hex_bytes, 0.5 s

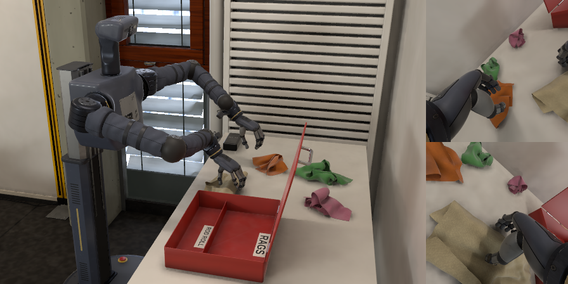R 77 923 1819, 2 100 0, 94 -2 -34, 72, tips 15 3 124, 21 90 126, 4 90 125, -13 90 121, -27 88 109. L 173 833 2003, 15 99 -7, -88 17 44, 30, tips 15 -24 124, 21 -69 125, 4 -69 125, -12 -70 122, -28 -71 110. Base. Camera 1747, 0 38 93, 100 0 0

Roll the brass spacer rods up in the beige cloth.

7F9804890800800800402800800800800800800800800800800800800800800800800800800800800800B17800800800800800800800800800800800800800800800800800800
